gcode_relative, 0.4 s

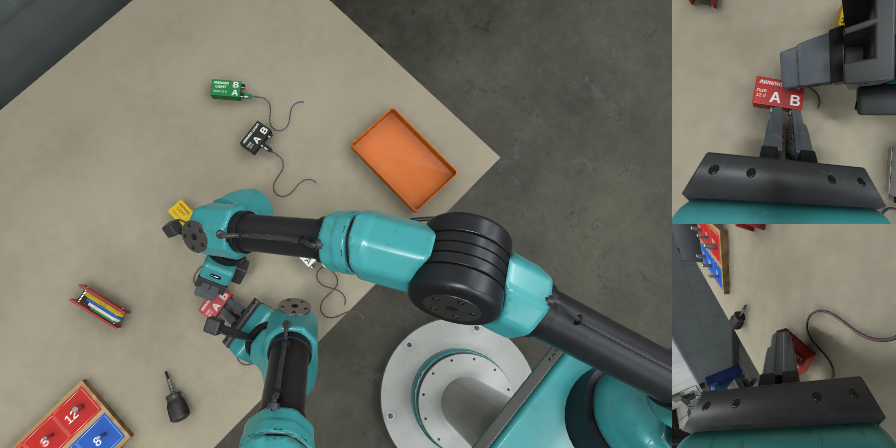R 729 188 839, -8 77 -63, 44 -54 -72, 0. L 665 183 826, 76 8 -65, 11 -99 0, 9. Camera 538 47 1715, 11 -13 -99, -75 -67 1

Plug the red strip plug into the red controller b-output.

T1 G91 G1 X-0.1 Y0.4 Z0.0
T2 G91 G1 X2.5 Y-7.6 Z0.5 A0.0 B0.0 C0.0 S0.0
